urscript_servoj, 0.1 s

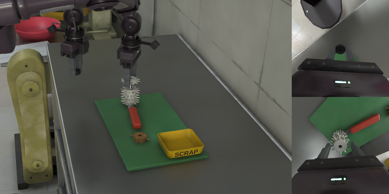R joints 99 5 -117 76 -67 15 11, 515 -3 115, -1 0 -100, -48 -88 0, 67. L joints 102 22 -111 124 -71 0 150, 331 54 136, 0 0 -100, 64 77 0, 30. Torso joints 745. Base. Camera 154 -1512 872, 24 85 -47, 97 -25 3
servoj([1.7241, 0.0884, -2.0343, 1.3330, -1.1632, 0.2537, 0.1855]) # right
rq_move(100) # right
servoj([1.7772, 0.3884, -1.9362, 2.1574, -1.2315, 0.0028, 2.6100]) # left
rq_move(186) # left
set_torso([0.745])
set_base([0.000, 0.000, 0.0000])

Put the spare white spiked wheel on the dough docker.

servoj([1.6992, 0.0821, -2.0452, 1.3189, -1.1463, 0.2372, 0.1821]) # right
rq_move(123) # right
rq_move(254) # left
set_base([0.000, 0.000, -0.0002])
